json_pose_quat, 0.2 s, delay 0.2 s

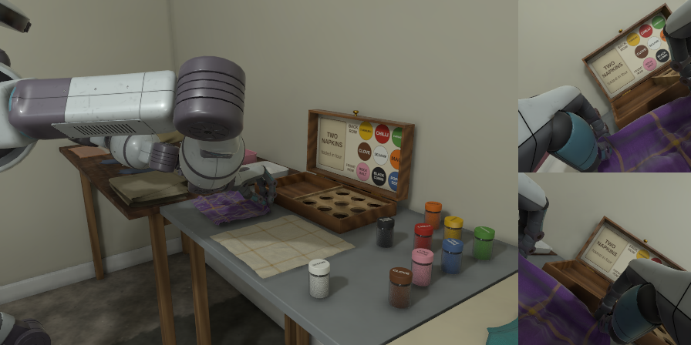R 771 -206 43, 54 2 -84, 84 3 54, 0, tips 20 54 151, 31 63 153, 6 66 153. L 781 -13 44, 54 -6 -84, -83 9 -54, 0, tips 22 -55 150, 29 -71 154, 6 -67 152. Base. Camera 23 -1224 497, 56 78 -28, 81 -59 -4
{"right": {"position": [0.771, -0.206, 0.043], "rotation": [0.195, 0.667, 0.691, 0.201], "gripper": 0.000, "thumb": [0.020, 0.054, 0.151], "index": [0.031, 0.063, 0.153], "middle": [0.006, 0.066, 0.153]}, "left": {"position": [0.781, -0.013, 0.044], "rotation": [0.188, -0.641, 0.714, -0.212], "gripper": 0.000, "thumb": [0.022, -0.055, 0.150], "index": [0.029, -0.071, 0.154], "middle": [0.006, -0.067, 0.152]}, "base": [0.000, 0.000, 0.000]}

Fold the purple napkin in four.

{"right": {"position": [0.763, -0.206, 0.035], "rotation": [0.149, 0.678, 0.702, 0.155], "thumb": [0.025, 0.078, 0.140], "index": [0.029, 0.048, 0.146], "middle": [0.006, 0.058, 0.149]}, "left": {"position": [0.773, -0.013, 0.037], "rotation": [0.147, -0.651, 0.726, -0.166], "thumb": [0.024, -0.075, 0.141], "index": [0.030, -0.052, 0.146], "middle": [0.006, -0.063, 0.150]}}
